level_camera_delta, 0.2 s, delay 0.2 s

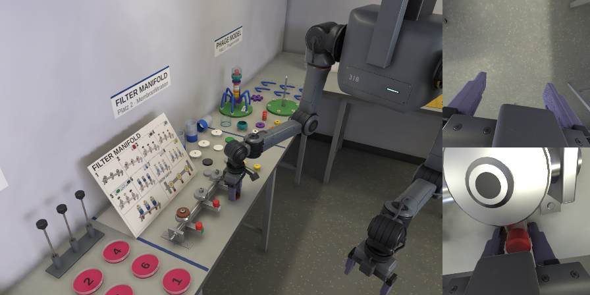R 53 891 990, 0 100 0, 46 0 89, 43. L 411 842 564, 0 100 0, -65 0 76, 94. Base. Camera 904, 0 56 83, 100 0 0

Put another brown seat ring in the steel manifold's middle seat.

R506498497500500500489 B500500500
